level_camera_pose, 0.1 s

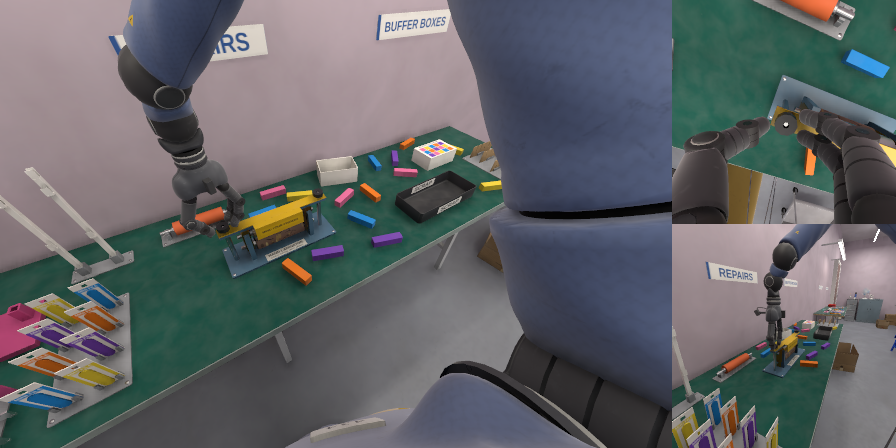R -295 453 454, -1 100 0, 66 1 75, 37, tips 0 -30 176, 15 29 178, -15 29 178. Base. Camera 1371, 0 71 71, 100 0 0
R426613363499600500566501575037t500500500i500500500m500500500 B500500500

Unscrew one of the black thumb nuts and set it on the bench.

R426614364499600500592501538037t500501500i500499500
